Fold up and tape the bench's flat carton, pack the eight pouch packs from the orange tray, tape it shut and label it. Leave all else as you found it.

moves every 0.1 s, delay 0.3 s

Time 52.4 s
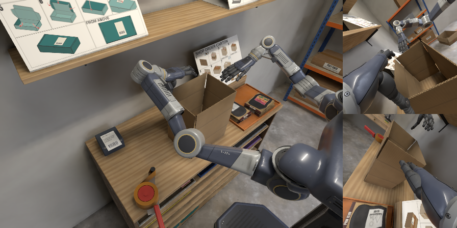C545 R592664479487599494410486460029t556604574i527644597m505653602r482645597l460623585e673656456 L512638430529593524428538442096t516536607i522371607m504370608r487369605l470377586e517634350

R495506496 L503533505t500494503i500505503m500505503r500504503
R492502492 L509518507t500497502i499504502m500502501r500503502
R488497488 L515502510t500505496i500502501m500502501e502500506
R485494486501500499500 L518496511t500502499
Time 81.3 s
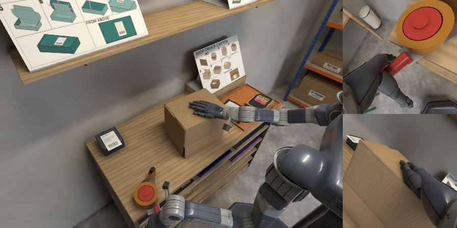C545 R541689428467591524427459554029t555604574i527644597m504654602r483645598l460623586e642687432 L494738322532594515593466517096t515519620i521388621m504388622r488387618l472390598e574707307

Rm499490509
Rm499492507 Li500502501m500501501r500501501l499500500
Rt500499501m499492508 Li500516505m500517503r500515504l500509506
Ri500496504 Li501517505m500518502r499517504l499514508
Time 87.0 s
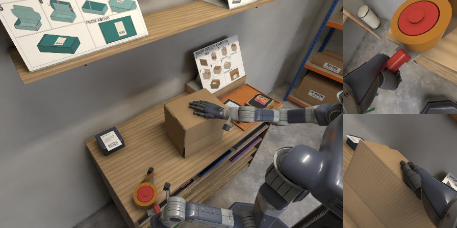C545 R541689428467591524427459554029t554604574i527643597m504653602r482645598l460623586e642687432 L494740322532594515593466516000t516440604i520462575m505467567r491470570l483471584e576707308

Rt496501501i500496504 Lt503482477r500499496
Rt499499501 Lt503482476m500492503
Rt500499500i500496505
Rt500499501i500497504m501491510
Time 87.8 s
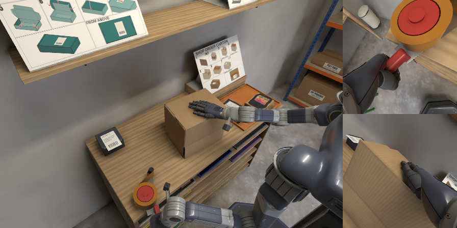C545 R541689428467591524427459554029t552605574i527644597m504653602r482645598l460623586e642687432 L494740322532594515593466517000t516438599i520462574m505466567r491470568l482471581e575707308

Rr501497504 L500498500
Rt499500500m501492508 L500486500500500501500
Rt498500500m501490510r501496504 L499471500500502503500e493497492
Rt500499500i500496505m501491509r501493507 L497454500501505507500e488496488
Rt501499500m501492508r501494506 L495440501502507510500e484494486
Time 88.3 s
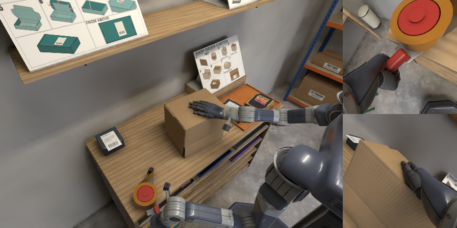C545 R541689428467591524427459554028t551606575i527643597m504654602r482645598l460623586e642687432 L494739322532594515592466517000t517438599i520462573m505466567r491470568l482471581e575707308

Rt500500501r500497503 L491438510503510514500e482493488
Rt500500501m500491508 L487443520503513517500e482494491
Rt498500501i500496504 L484452532504516520500e485496494
Rt501499500i500496504 L481457541505518522500e488496497
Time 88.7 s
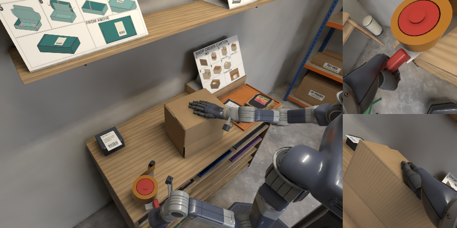C545 R541689428467591524427459554028t551605574i527643597m504653602r483645598l460623586e643687432 L492718322523597513597476509000t517438599i520462573m505465567r491469568l481471581e568704302

Rt500499500m501490510 L480461544505518523500e490497500
Rt499500501m501489510 L480462545506518523500e490497501
Ri500496505 L480462545506518523500e488496500
Rm501489511 L479462545506518524500e487495500
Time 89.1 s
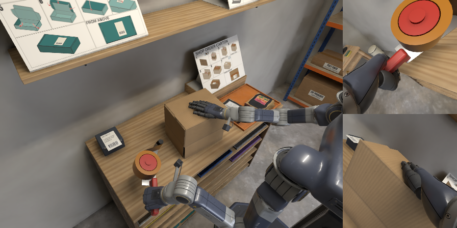C545 R541689428467591524427459554028t550605574i527644597m504653601r482645597l460623586e643687432 L484700334500599514599501487000t517438599i520462573m505465567r491469568l481471581e562703300

L479463545506518524500e486494500
Ri500496504 L481463544505518523500
Ri500497504r501496504 L487461544504518523500
Ri500496504 L495460545504518523500
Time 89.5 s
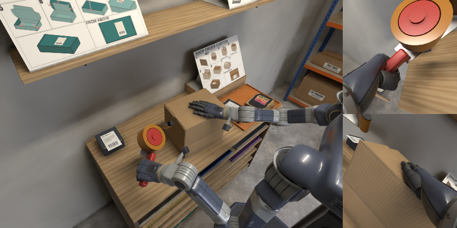C545 R541689428467591524427459554028t550605575i527644597m504653601r482645597l460623586e643687432 L474684354472593523586535462000t517438599i520462573m505465567r491469568l481471581e555700300

Rt500499500i500497503 L504458546504517522500
L511457546503516521500
Rt499500500i500496504m501489511 L516457546502516521500e477484504
L517457546501516521500e473480504
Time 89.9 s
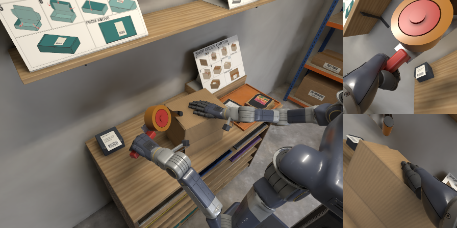C545 R541689428467591524427459554028t550605575i527644597m504653602r483645597l460623586e643687432 L467665377449577539551564442000t517438599i520462573m505465567r491469568l481471581e545694301

Rt500500501m500489512 L516456546501516521500e471475507
Rt499500501r500496505 L516456546501516520500e470471509
Rt498501501m500489511 L517458546501515520500e469467510
Rr500496504 L519459545500514520500e470464513
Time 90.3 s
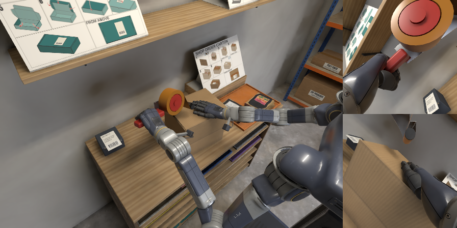C545 R541689428467591524427459554028t550605574i527643597m505653602r483645597l460623586e642687432 L472648395438560551517574434000t517438599i520462573m505465567r491469568l481470581e536688303

Rt500499500 L527465543497512518500
Rt502499500m501490510 L536471540495508517500
Rt501499500 L547478538494505516500
L555483536492502514500
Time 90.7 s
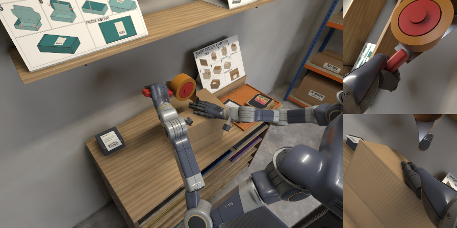C545 R541689428467591524427459554027t550606575i527643597m504653602r482645598l460623586e642687432 L479629416435540565478572434000t517438599i520462573m505465567r491469568l481470581e523674307

Rr500496505 L557486535491500514500
Rt500500501 L557486534491500514500
Rt499500501r500497504 L558486534491500514500
L558486534491500514500e502464550
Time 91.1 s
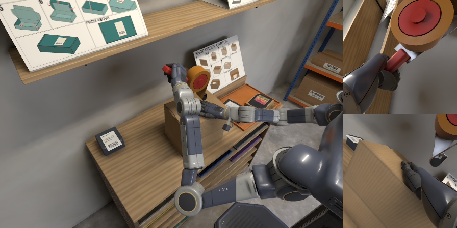C545 R541689428467591524427459554028t551605574i527643597m505653602r482644598l460623586e643687432 L498619433432530567455555430000t517438599i520462573m505465567r491469568l481470581e517665321

Rt500499500m500490510 L557487534490500514500e505460548
Rr500497503 L556489534490500514500e513461550
Rt499500501 L556499534491500514500e519469547
Ri499497505 L555511533491500514500
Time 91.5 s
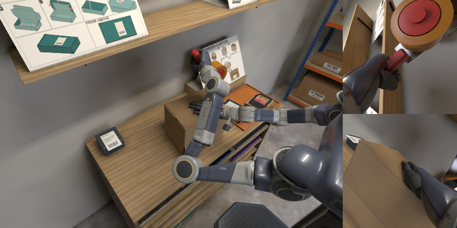C545 R541689428467591524427459554027t550606574i527643597m505653602r482645598l460623586e642687432 L523613448426522563445532423000t517438599i520462573m505465567r491469568l481470581e516653341

L552521531491500514500
Rm500490510 L548529528491500513500
Ri499495505 L531543518494501508500
Ri499495506m500490510 L513553507496501504500e505524502
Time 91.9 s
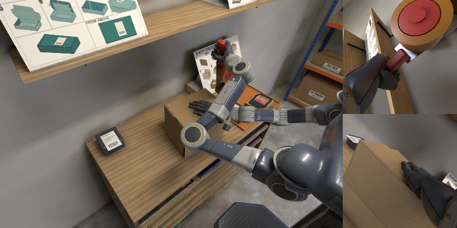C545 R541689428467591524427459554028t550605574i527644597m505653602r482645598l460623586e643687432 L547612463421513560440507420000t517438599i520462573m505465567r491469568l481470581e524639362

Rt501500500i499495505 L501538500e499519496
Ri499496505 L499514498e498507497
Rt503499500i499496504 Le499501499
Rt504499500i499497503m500490509
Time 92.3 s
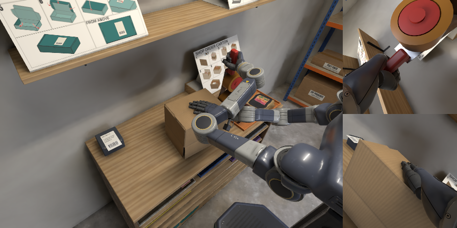C545 R542689428467591524426459554028t550605575i527644597m505654602r483645597l460623586e643687432 L561632472419506559441489420000t517438599i520462573m505465567r491469568l482470581e532644371

Ri499493507 L499499500
Ri499497503 L493499497
Rt501500500i499497502m500490510r500497503 L487499493
Ri499497501m500489510 L484499490499500499500
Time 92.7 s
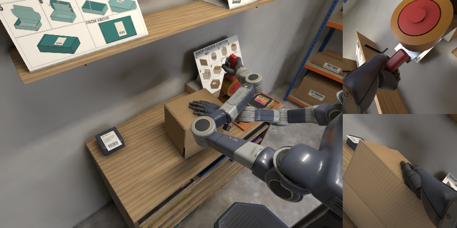C545 R541689428466591524426459554029t554604575i527643598m504653602r482645598l460623586e643687432 L561634472420506559440490420000t517438599i520462573m505465567r491469568l482470581e532644371

Rt501500500 L485499490
Rt499501500i499495504m500489510 L489499493
Rt499500500i500497502m500490510 L492498496
Rt499500501i500499501m500491510 L493491496
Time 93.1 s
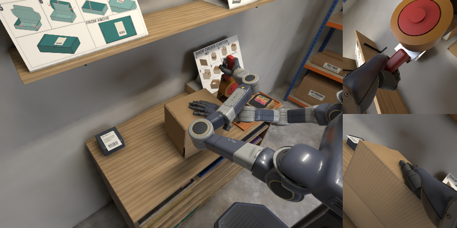C545 R541689428466591524426459554029t556604575i527644597m504653602r482645598l460623586e643687432 L557634469420507559440489420000t517438599i520462573m505465567r491469568l482470581e529645367

L493482496500500500500e495486497
Ri500500501m500489511 L492476496500500499500
Rt500499502i500499501 L491475495500501498500
Rt501499502i500498502m499489511r499497504 L484480491503501495500
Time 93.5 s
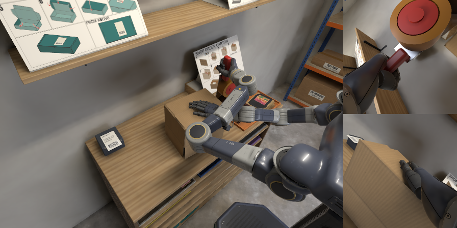C545 R542689428467591524426459554029t556604573i527643596m505654601r483645597l460623585e642687432 L553631467420508559440492420000t517438599i521461573m505465567r491469568l482471581e526644365

Ri500498503 L475489485506500490500
Ri500499502l500500499 L466497480508500485500
Rt499499502i500498503r499497503 L461503477510500483500
Ri500495505 L460509476510500483500
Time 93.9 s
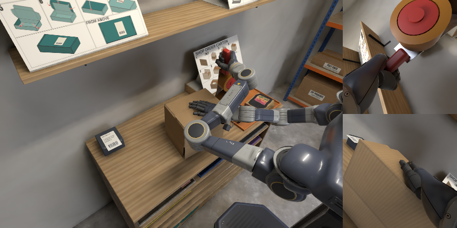C545 R542689428467591524426459554029t556604574i527643596m505654602r483645597l460623585e642687433 L550623465421510560440499420000t517438599i521461573m505465567r491469568l482471581e524642362

L462515477510500483500e495537460
Rt499499502i500495505r499497503 L464519479510500484500
Ri500495506r499497503l500500501 L465520480509500485500
L469516482506500490500
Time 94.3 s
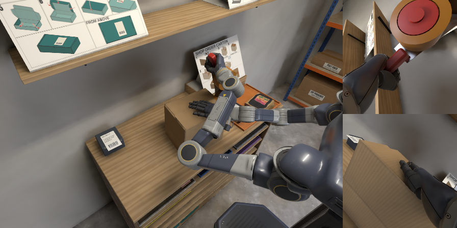C545 R541689428467591524426459554029t556604574i527643596m504654602r482645597l460623585e642687432 L536624456424521562444527422000t517438599i521461573m505465567r491469568l482471581e520656349

L474511485502500496500
R501512501t500499501i500497504 L477507487500500500500t503482477m500496498
Rt500501500 L477506487t503482475m501496498l500501498
L478505488498501502500t503482474
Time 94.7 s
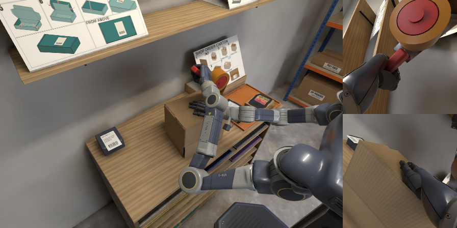C545 R541689428467591524426459554029t555603575i526643597m504653602r482645597l460623585e643687432 L521632447431529566453552429000t517438599i521461573m505465567r491470568l482471581e522673332

Rt500501499i501497503r500497504 L480504489t504482473l500500498
L487503494t504482472m502495499l500500498
L495503499m503495500r500499496
Ri501496504r500497503
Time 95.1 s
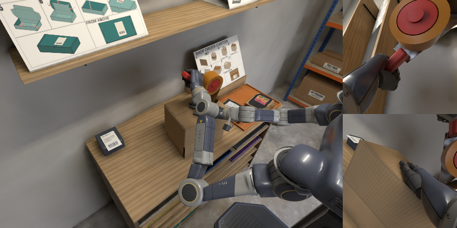C545 R541689428467591524426459554030t555604575i526644597m504654602r482645597l460623585e643687432 L512633441432530567455554429000t516438598i521462573m505466567r491470567l480471580e520671323

Rr500496504
R501510500r500497503
R504502496496500493500r500497504
R508493492495500492500m500489511
